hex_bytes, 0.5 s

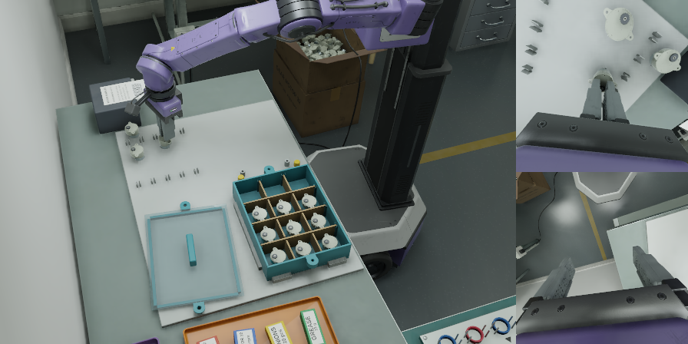R 32 762 1396, 0 100 0, 20 0 -98, 94. L -215 987 1052, 0 100 0, -61 0 79, 10. Base. Camera 1036, 1 73 68, 100 -1 0

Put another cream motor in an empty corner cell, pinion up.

8008008008008008000007FD7DD60F7FD802477FEE800800800
